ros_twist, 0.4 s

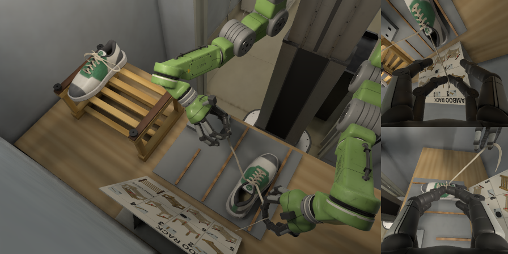R 508 -106 271, 2 80 -60, 99 5 10, 0, tips 18 -3 144, 18 8 144, -18 31 146, -18 -37 146. L 652 114 275, 9 -40 -91, 63 73 -26, 52, tips 19 37 146, 18 -31 146, -18 0 139, -18 11 145. Base. Camera 880 50 1024, -39 -30 -87, -55 84 -4

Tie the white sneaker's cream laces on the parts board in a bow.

right_twist: {linear: {x: 0.022, y: 0.072, z: 0.046}, angular: {x: -0.04, y: 0.81, z: -0.63}}
right_gripper: {position: 0.000}
right_thumb: {thumb_x: 0.000, thumb_y: 0.000, thumb_z: 0.000}
right_index: {index_x: 0.000, index_y: 0.000, index_z: 0.000}
right_middle: {middle_x: 0.000, middle_y: 0.000, middle_z: 0.000}
right_ring: {ring_x: 0.000, ring_y: 0.000, ring_z: 0.000}
left_twist: {linear: {x: 0.001, y: 0.053, z: -0.017}, angular: {x: -0.27, y: -0.48, z: -0.52}}
left_gripper: {position: 0.052}
left_thumb: {thumb_x: 0.000, thumb_y: 0.000, thumb_z: 0.000}
left_index: {index_x: 0.000, index_y: 0.000, index_z: 0.000}
left_middle: {middle_x: 0.000, middle_y: 0.000, middle_z: 0.000}
left_ring: {ring_x: 0.000, ring_y: 0.000, ring_z: 0.000}
cmd_vel: {linear: {x: 0.000, y: 0.000}, angular: {z: 0.000}}
